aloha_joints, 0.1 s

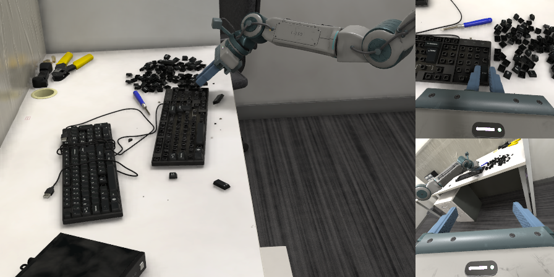R joints 2 50 101 -65 60 -44, 548 -344 952, 43 85 -30, 76 -52 -39, 110. L joints 45 -1 45 -32 -53 -135, 863 315 796, 61 41 -68, 56 -83 0, 16. Torso joints 736. Camera -179 1708 1519, 53 -71 -46, -82 -58 -4
[0.780, -0.013, 0.793, -0.559, -0.919, -2.351, 0.15, 0.033, 0.879, 1.757, -1.132, 1.048, -0.776, 1.00, 0.736]

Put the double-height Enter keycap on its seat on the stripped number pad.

[0.790, -0.012, 0.761, -0.568, -0.899, -2.336, 0.11, 0.034, 0.878, 1.757, -1.132, 1.049, -0.776, 1.00, 0.736]
